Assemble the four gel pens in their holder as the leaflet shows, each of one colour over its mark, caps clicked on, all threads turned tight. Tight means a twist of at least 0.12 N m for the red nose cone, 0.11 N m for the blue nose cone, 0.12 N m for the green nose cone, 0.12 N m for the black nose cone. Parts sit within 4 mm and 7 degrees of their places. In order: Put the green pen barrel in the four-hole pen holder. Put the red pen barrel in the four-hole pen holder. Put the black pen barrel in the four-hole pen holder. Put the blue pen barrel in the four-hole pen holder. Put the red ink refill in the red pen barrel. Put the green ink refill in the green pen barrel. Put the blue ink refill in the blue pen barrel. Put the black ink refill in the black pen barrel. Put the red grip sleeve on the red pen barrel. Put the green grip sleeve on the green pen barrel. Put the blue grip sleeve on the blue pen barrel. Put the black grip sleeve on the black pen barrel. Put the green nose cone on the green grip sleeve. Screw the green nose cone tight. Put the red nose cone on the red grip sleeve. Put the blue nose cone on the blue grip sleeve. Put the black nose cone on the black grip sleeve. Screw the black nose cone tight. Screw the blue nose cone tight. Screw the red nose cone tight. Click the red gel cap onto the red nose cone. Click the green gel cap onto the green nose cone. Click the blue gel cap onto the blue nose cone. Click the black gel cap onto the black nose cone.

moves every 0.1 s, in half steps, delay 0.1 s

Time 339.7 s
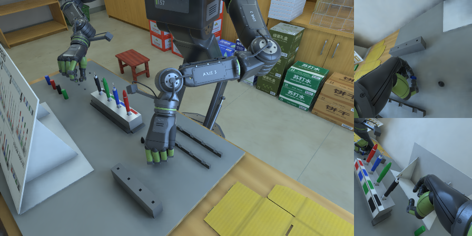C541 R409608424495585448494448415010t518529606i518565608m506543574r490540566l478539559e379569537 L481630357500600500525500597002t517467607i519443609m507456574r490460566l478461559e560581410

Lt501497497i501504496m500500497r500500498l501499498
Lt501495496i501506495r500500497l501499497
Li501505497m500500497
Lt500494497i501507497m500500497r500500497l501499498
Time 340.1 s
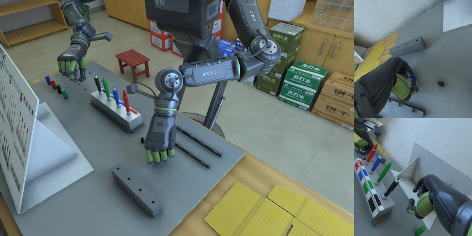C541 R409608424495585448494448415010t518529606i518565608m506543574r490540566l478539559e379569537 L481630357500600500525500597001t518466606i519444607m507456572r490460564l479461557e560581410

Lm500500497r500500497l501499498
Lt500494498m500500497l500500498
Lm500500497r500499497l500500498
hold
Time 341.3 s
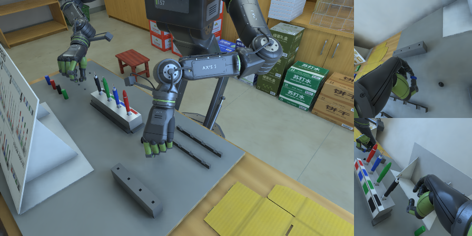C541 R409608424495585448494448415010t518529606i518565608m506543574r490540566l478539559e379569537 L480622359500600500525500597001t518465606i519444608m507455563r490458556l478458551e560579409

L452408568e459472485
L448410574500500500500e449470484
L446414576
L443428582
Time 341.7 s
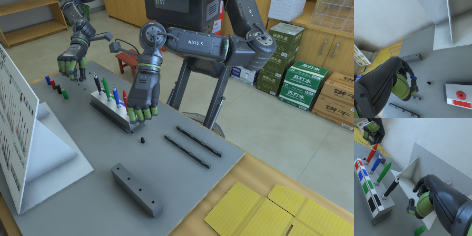C541 R409608424495585448494448415010t518529606i518565608m506543574r490540566l478539559e379569537 L470604373499600499525501597001t518466606i519444608m507455563r490458556l478458551e552573406

L437438587
L435456593500500500500
L432468595e417468504
L446490580e440452499
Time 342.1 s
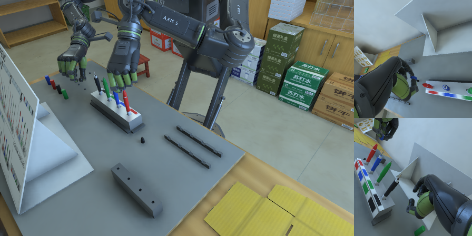C541 R409608424495585448494448415010t518529606i518565608m506543574r490540566l478539559e379569537 L459592388500600499525501597001t518466606i519444608m507455563r490458556l478458551e535570406

L461506557e462458499
L482520531e480476500
L495524512e496494500
L502516502
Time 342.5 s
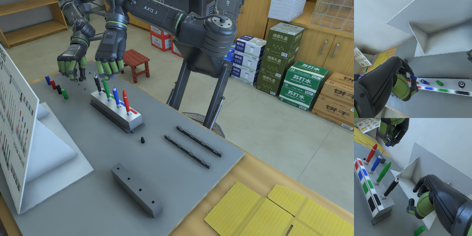C541 R409608424495585448494448415010t518529606i518565608m506543574r490540566l478539559e379569537 L448591404500600499525501597001t518466606i519444608m507455563r490458556l478458551e526562406

hold
L502498500
hold
hold
hold
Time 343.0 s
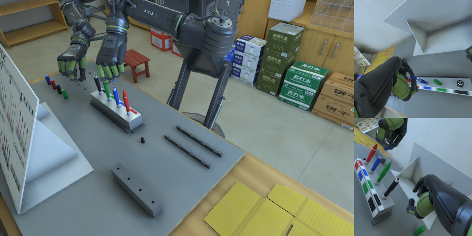C541 R409608424495585448494448415010t518529606i518565608m506543574r490540566l478539559e379569537 L447594404500600499525501597001t518466606i519444608m507455563r490458556l478458551e526563406

L504498498
hold
hold
hold
L504506500498500504500
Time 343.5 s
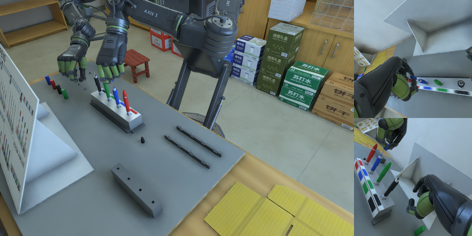C541 R409608424495585448494448415010t518529606i518565608m506543574r490540566l478539559e379569537 L447594404500600499525501597001t518466606i519444608m507455563r490458556l478458551e526563406

L506514500496500506500
L506522500498500506500
L504522502
L502514502
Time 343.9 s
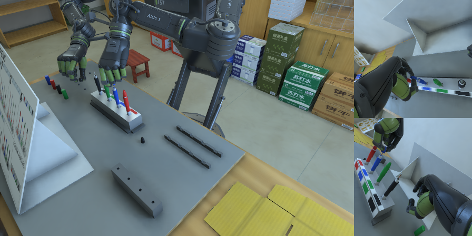C541 R409608424495585448494448415010t518529606i518565608m506543574r490540566l478539559e379569537 L448598404496600498525503597001t518466606i519444608m507455563r490458556l478458551e528565406

hold
hold
hold
L502500500500500498500
L502504500498500498500
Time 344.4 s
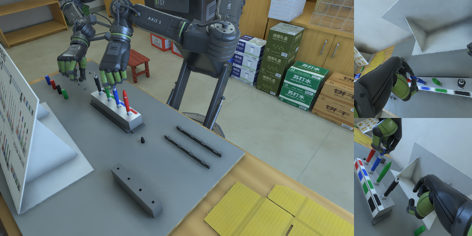C541 R409608424495585448494448415010t518529606i518565608m506543574r490540566l478539559e379569537 L448599404496600498525503597001t518466606i519444608m507455563r490458556l478458551e528566406

L502506500498500498500
L502506502
L502506500
L504508500
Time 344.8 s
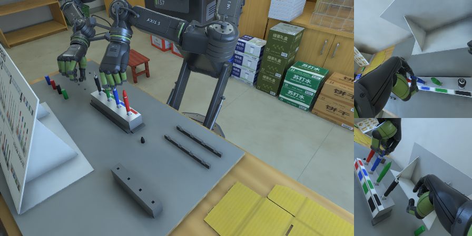C541 R409608424495585448494448415010t518529606i518565608m506543574r490540566l478539559e379569537 L447601404498600497525504597001t518466606i519444608m507455563r490458556l478458551e528567406

L504506500
hold
hold
R487498513 Lt500497499i501504498
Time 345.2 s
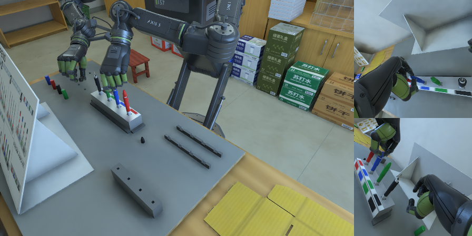C541 R409608424495585448494448415010t518529606i518565608m506543574r490540566l478539559e379569537 L448602404498600497525504597001t518466606i519444608m507455563r490458556l478458551e528567406

R472498530 Lt500500501i500501500
R456496545 Lt500502500i500498500
R452496552 L502494502t500505500i499495500
R458498545 L502474502t500506500i499492500m500501503r500501502l500501501
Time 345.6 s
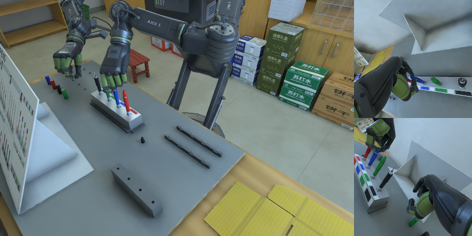C541 R402608431495585448494448415010t518529606i518565608m506543574r490540566l478539559e378567544 L448602404498600497525503597003t518467606i518443608m507455563r490458556l478458551e528567406

R474498530 L504450496t500504500i499494500m500501506r500503503l500500503
R489498513 L518448475500504500500t500502500i500495500r500501505l500501504
R498498504 L536464451500510500500i500497500m499500506r500500504l501503504e549474484
L556498424502516498500m499500505r500500503l501502504e581488484
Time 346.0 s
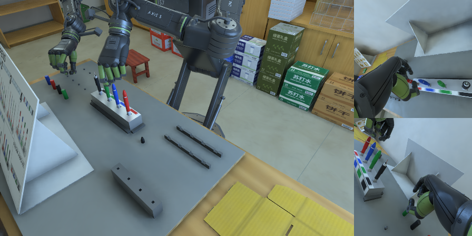C541 R396608436495585448494448415010t518529606i518565608m506543574r490540566l478539559e378564553 L450593400498600497527504596011t518472606i518435608m507456569r490460560l478459554e529564405

L567530407502518498500m500500504r500500502l501501504e601504490
L567566409502520498500m500500503r500500502
L558592422502522498500r500500502
L547598437502520500500r500500502l500500501
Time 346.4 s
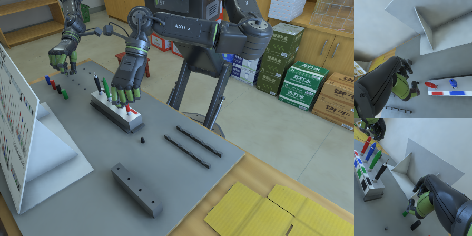C541 R397608436495585448494448415010t518529606i518565608m506543574r490540566l478539559e378564553 L463603382500600499541501591012t518472606i518434608m506457574r490460563l479461559e548564403

L538592449500516500500r500500502
L524574470r500500502
L511550489
L502526500500502502500
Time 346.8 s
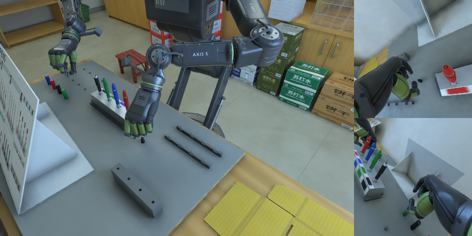C541 R397608436495585448494448415010t518529606i518565608m506543574r490540566l478539559e378564553 L469619373500600500549500587012t518472606i518434608m506457574r490460565l478461560e558571406

hold
hold
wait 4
L500496502
hold
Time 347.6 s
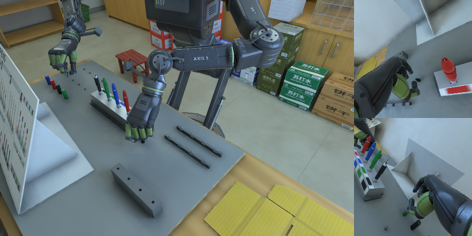C541 R397608436495585448494448415010t518529606i518565608m506543574r490540566l478539559e378564553 L469623372499600500550501587012t518472606i518434608m506457574r490460566l479461560e559572406

hold
hold
L502516500
L504534500500498498500e496506502
L504538500
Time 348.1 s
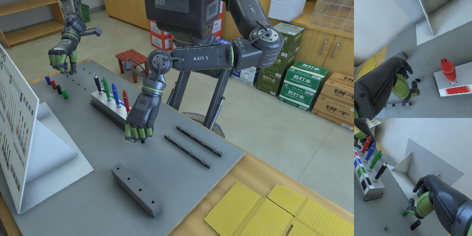C541 R397608436495585448494448415010t518529606i518565608m506543574r490540566l478539559e378564553 L469624372499600500550501587012t518472606i518434608m506457574r490460566l479461560e558573406

L504530500498500500500t500495500i500505499
L502518502
Li501505500
Li501505500
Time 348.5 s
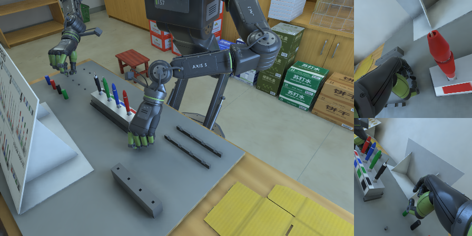C541 R397608436495585448494448415010t518529606i518565608m506543574r490540566l478539559e378564553 L469631372500600499549500587007t518469606i518437608m506457574r490460566l479461560e558575407

Lt500499500i501505500
Lt500498500i500505500
Lt500497500i500505500
Lt500500499i500501499
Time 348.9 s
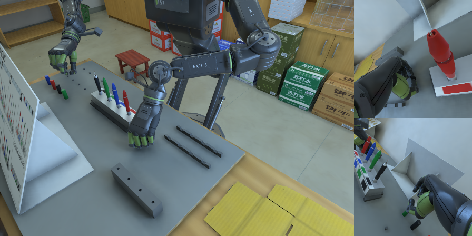C541 R397608436495585448494448415010t518529606i518565608m506543574r490540566l478539559e378564553 L469631372500600499549501587002t518467606i519442608m506457574r490460566l479461560e558575407

Lt501498498i501503497m500500498r500500498l500500499
Lt501495497i501505496m500500497r500500497l501500497
Lm500500497r500500497
Lt500494497i501507497m500500497r500500497l501499497
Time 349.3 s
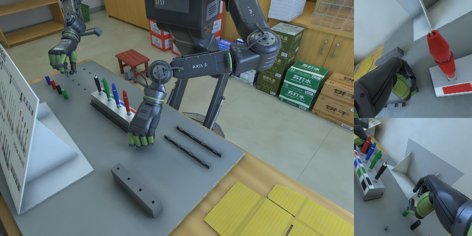C541 R397608436495585448494448415010t518529606i518565608m506543574r490540566l478539559e378564553 L469631372500600499549501587001t518466606i519443607m506456573r490460564l479461558e558575407

Lt500496499i501505498m500500497r500500497
Lt499498500i500503499m500500497r500500497l500500498
Lm500500497r500500497l500500498
Lm500500497r500499498
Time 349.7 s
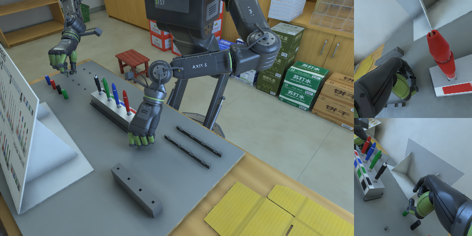C541 R397608436495585448494448415010t518529606i518565608m506543574r490540566l478539559e378564553 L469631372500600499549501587001t518466606i519443608m506456569r490460561l479460555e558575407

L502498500t500498499m500499498l500499499
hold
hold
hold
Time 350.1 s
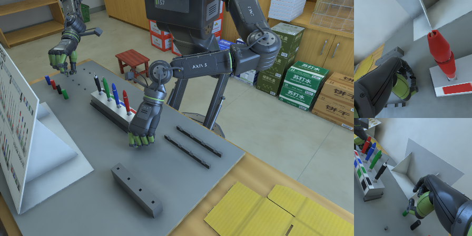C541 R397608436495585448494448415010t518529606i518565608m506543574r490540566l478539559e378564553 L469631372500600499549501587001t517466606i518443608m506456566r490459559l479459553e558575407

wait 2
L502472502
L502444500
L502410500i501504498r499499500
L500390502
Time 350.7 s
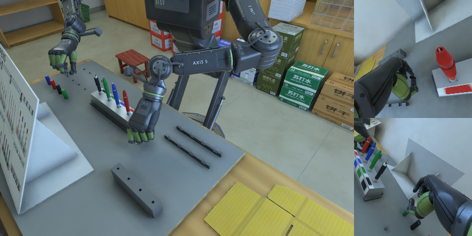C541 R397608436495585448494448415010t518529606i518565608m506543574r490540566l478539559e378564553 L469625372500600499549501587001t517466606i518443608m506456566r490459559l479459553e558573406

L493378508e491450485
L487382517t501497499m500500499r500499499l500500499e481446484
L471404540t501496498i501505497r500499498l500499499
L451432562t501495498m500500498l500499498
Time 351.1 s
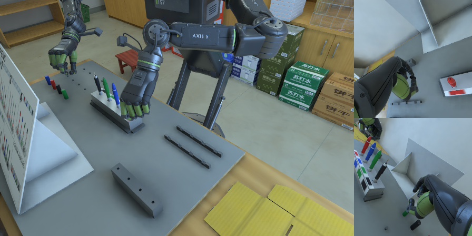C541 R397608436495585448494448415010t518529606i518565608m506543574r490540566l478539559e378564553 L468601374500600499549501587001t518466606i519444608m506455566r490458559l478459553e557563403

L433460585502500500500t500496498r500499498
L420476600t500497499i501504498
L413486608i500503498e395498508
L413488608i500504498r500500501e390494515
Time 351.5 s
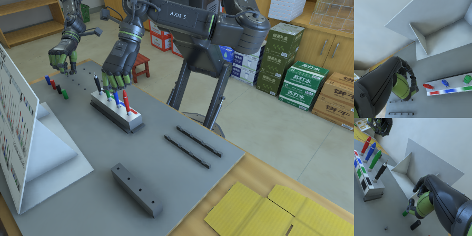C541 R397608436495585448494448415010t518529606i518565608m506543574r490540566l478539559e378564553 L457591388500600500549500587001t518466606i519444608m506455564r490457557l478458551e542560402

L415488608t500496498e390490523
L417488606t500495498i501505497r500500499
L431498591i501506497r500500499
L446508570m500499499
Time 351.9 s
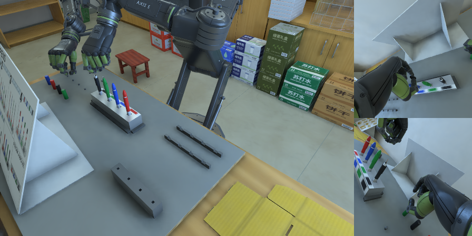C541 R396608436495585448494448415010t518529606i518565608m506543574r490540566l478539559e378564553 L435589414500600500549500587001t518466606i519444608m506455564r490457557l478458551e518558407

L471522540
L491528515t500497499i501504498
L502520504t500498499i501503498m500501501r500500501
Lm500501502l501500501
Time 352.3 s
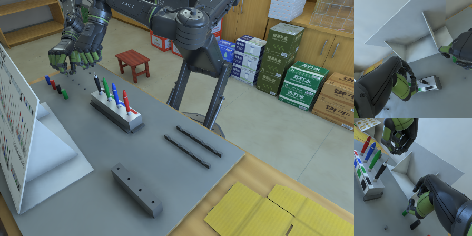C541 R396608436495585448494448415010t518529606i518565608m506543574r490540566l478539559e378564552 L427592423500600499549500587001t518466606i519444608m506455563r490457556l478458551e509560412

Lm500501502r500501502l501501502
Lm500500502
L502500500500500502500
L502508498498500504500
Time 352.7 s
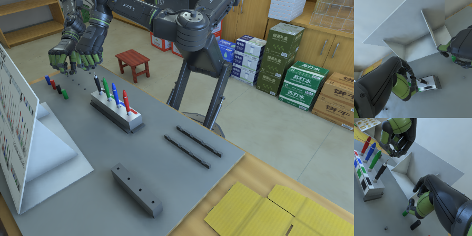C541 R397608436495585448494448415010t518529606i518565608m506543574r490540566l478539559e378564553 L427594424500600500549500587001t518466606i519444608m506456565r490458558l479459553e509561412

L502518498498500506500
L504524500498500504500
L504524500
L502514500
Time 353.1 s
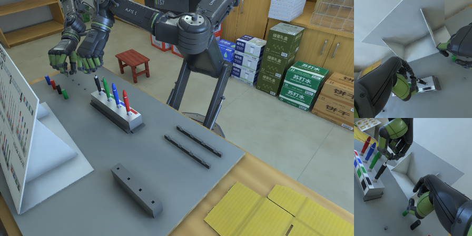C541 R397608436495585448494448415010t518529606i518565608m506543574r490540566l478539559e378564553 L427598423497600498549503587001t518466606i519444608m506455566r490458559l479459553e510564412

Le502496498
hold
hold
hold
